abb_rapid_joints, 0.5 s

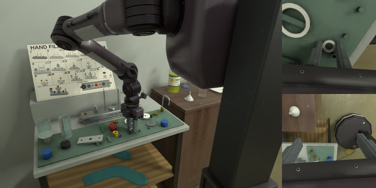R joints 152 58 -146 115 -79 26 -151, 420 -332 362, -1 0 -100, -96 -26 1, 110. L joints 76 42 -121 106 -53 -21 87, 351 181 25, 0 0 -100, -89 -46 0, 26. Torso joints 841. Camera -404 382 531, 88 -28 -39, -31 -95 1
T_ROB_R: MoveAbsJ [151.8,58.1,-146.2,114.9,-78.8,25.9,-151.0], vmax, fine, tool0;
T_ROB_R: g_MoveTo 110.0;
T_ROB_L: MoveAbsJ [75.8,41.7,-121.2,106.0,-52.9,-20.8,87.4], vmax, fine, tool0;
T_ROB_L: g_MoveTo 26.1;
Set_torso [841.1];

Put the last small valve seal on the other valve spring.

T_ROB_R: MoveAbsJ [151.7,58.0,-146.2,114.8,-78.8,25.9,-151.0], vmax, fine, tool0;
T_ROB_L: MoveAbsJ [83.9,47.7,-119.1,104.7,-58.2,-12.3,87.3], vmax, fine, tool0;
T_ROB_L: g_MoveTo 20.2;
